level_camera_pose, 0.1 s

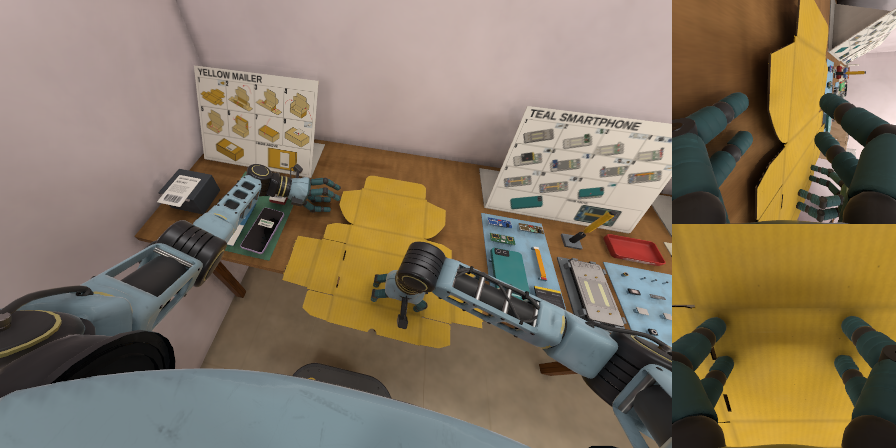R 156 616 203, 2 100 9, -97 0 24, 90, tips 19 -53 131, 19 53 131, -19 53 131, -19 -53 131. L -12 580 494, 91 41 5, 41 -91 -11, 55, tips 19 35 131, 19 -36 131, -19 -36 131, -19 35 131. Base. Head 12 55. Camera 628, 0 82 57, 100 0 0
R539654301502600509403500524090t500500500i500500500m500500500r500500500 L497645374591541505541409489055t500500500i500500500m500500500r500500500 B500500500 E500500

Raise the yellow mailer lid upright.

R539655300504598519403500523090t501501501m500499500r500501500 L498645374591541505541409489055
